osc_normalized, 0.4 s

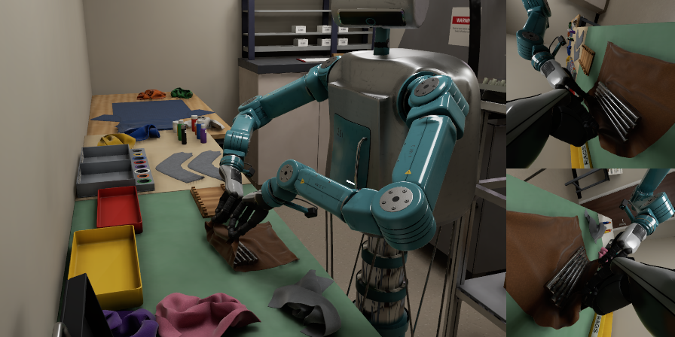R 466 -59 68, 56 9 -82, -12 99 3, 0, tips 15 44 122, 22 54 125, 4 54 124. L 446 65 75, 57 4 -82, -12 99 -4, 0, tips 9 -44 122, 18 -51 125, 4 -54 125. Base. Camera 712 1114 589, -27 -91 -31, -96 28 0

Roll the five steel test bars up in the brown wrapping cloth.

[-0.057, -0.008, -0.052, 0.011, -0.059, 0.008, 1.00, 0.000, 0.000, 0.000, 0.000, 0.000, 0.000, 0.000, 0.000, 0.000, -0.058, -0.003, -0.062, 0.006, -0.055, 0.014, 1.00, 0.000, 0.000, 0.000, 0.000, 0.000, 0.000, 0.000, 0.000, 0.000, 0.000, 0.000, 0.000]
